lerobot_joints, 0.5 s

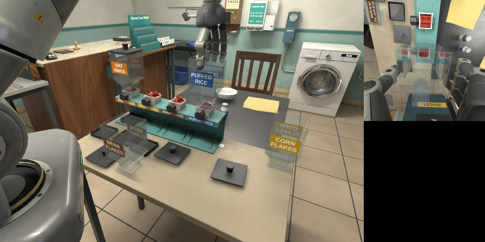R joints -24 36 14 66 -37 94 -29, 614 345 354, 0 0 -100, 80 60 0, 102, tips 0 -67 176, 30 59 178, 0 59 178, -30 58 178. Torso joints 756. Base. Camera 224 -300 512, 35 80 -48, 91 -40 0
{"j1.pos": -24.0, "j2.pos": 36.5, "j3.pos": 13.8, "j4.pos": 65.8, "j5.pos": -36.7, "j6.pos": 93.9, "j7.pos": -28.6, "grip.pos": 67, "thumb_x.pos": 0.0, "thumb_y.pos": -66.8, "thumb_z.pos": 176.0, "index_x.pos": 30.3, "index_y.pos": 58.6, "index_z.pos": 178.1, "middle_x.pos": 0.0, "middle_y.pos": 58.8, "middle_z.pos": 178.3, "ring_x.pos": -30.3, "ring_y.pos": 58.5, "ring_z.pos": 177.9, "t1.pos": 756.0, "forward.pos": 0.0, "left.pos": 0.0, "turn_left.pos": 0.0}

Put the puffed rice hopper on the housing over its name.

{"j1.pos": -23.8, "j2.pos": 36.6, "j3.pos": 13.9, "j4.pos": 67.3, "j5.pos": -36.0, "j6.pos": 91.9, "j7.pos": -27.6, "grip.pos": 58, "thumb_x.pos": 0.0, "thumb_y.pos": -58.7, "thumb_z.pos": 176.0, "index_x.pos": 30.3, "index_y.pos": 54.1, "index_z.pos": 178.2, "middle_x.pos": 0.0, "middle_y.pos": 55.2, "middle_z.pos": 178.3, "ring_x.pos": -30.3, "ring_y.pos": 53.1, "ring_z.pos": 177.9, "t1.pos": 756.1, "forward.pos": 0.0, "left.pos": 0.0, "turn_left.pos": 0.0}
